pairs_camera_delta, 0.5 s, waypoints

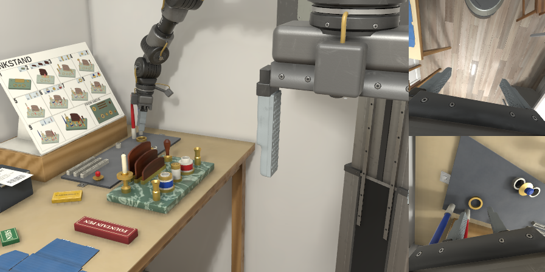R -226 -39 1671, -15 94 30, 23 33 -92, 46. L 112 31 392, 1 94 34, 89 15 -43, 110. Base. Camera 1398, -1 -94 -34

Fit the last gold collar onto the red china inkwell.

R: position x=+1 y=+40 z=+16 | L: position x=+0 y=+0 z=+0 | base forward=+0 left=+0 turn_left=+0.0
